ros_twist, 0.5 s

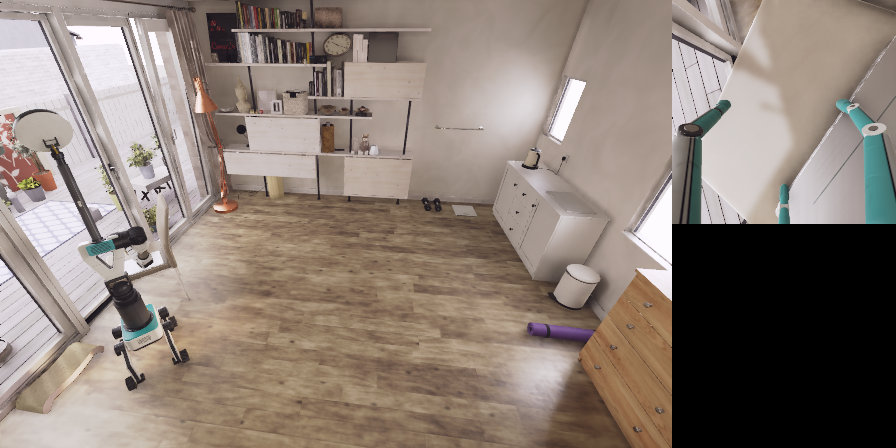R 724 -96 529, 31 -1 -95, -95 3 -31, 175, tips 0 -96 200, 84 47 200, -83 48 200. Base. Camera -2069 -313 2214, 68 -50 -54, -59 -80 0

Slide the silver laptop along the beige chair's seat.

twist: {linear: {x: -0.108, y: 0.006, z: 0.005}, angular: {x: -0.01, y: -0.04, z: 0.02}}
gripper: {position: 0.175}
thumb: {thumb_x: 0.000, thumb_y: 0.003, thumb_z: 0.000}
index: {index_x: -0.003, index_y: -0.003, index_z: 0.000}
middle: {middle_x: 0.001, middle_y: -0.002, middle_z: -0.001}
cmd_vel: {linear: {x: 0.000, y: 0.000}, angular: {z: 0.000}}
